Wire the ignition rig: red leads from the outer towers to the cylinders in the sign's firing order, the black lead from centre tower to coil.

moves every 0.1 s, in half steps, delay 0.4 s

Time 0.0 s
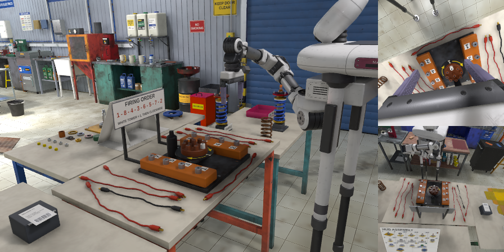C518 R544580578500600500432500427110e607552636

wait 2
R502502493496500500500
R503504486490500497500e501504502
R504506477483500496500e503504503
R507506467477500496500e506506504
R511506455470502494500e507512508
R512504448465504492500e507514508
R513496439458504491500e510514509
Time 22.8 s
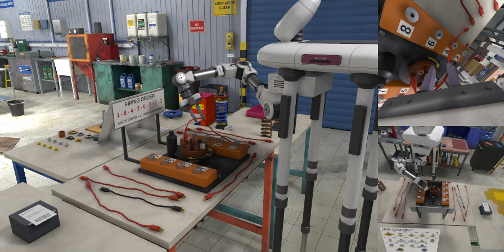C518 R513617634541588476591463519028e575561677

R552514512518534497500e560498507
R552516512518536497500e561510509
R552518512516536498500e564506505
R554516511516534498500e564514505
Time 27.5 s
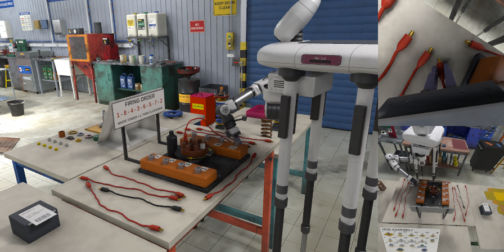C518 R567662642543589483511477403016e620576683

R499456503498496505500
R498450511496492517500
R493462522494488528500
R491488531495484532500e574504474
R486510535496484534500
R483514534496484534500
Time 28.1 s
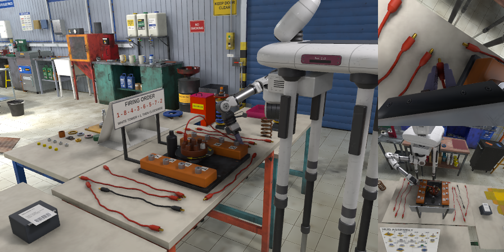C518 R567656643540590483514476404016e623574682

R482506531496482534500
R477490524493482533500
R472476517491482531500
R468462510489482532500
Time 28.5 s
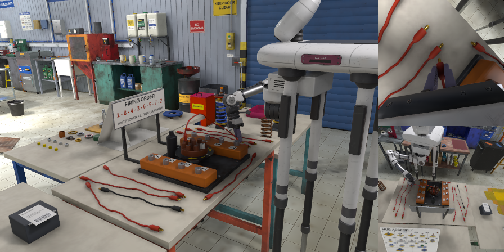C518 R564655650517597483532478408016e641577675

R461452504489482532500e521526488
R451448500488482530500e506526500
R441446493486482531500e488530509
R427442488486482531500
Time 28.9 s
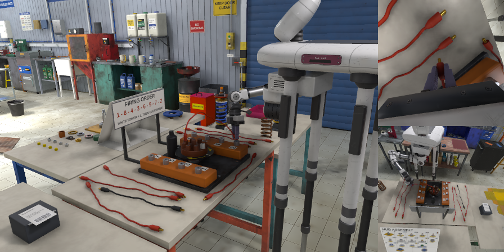C518 R558650654496597477549482415016e650585670

R416438483486484531500
R409438480487486528500
R407444476489488526500e436514535
R415464473492490524500
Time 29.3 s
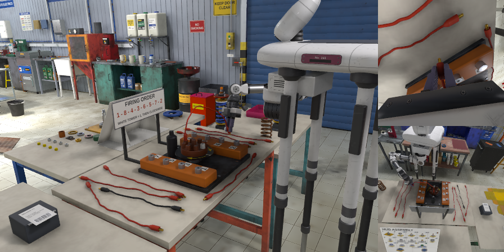C518 R545639653478592467563487423016e649591672

R429488472493492522500
R452506476496494517500
R474516482498496511500
R489514487
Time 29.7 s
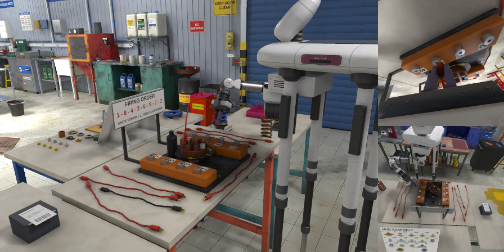C518 R526628648465583457572494431016e636595679

R496508495
R497504499501500502500
hold
hold
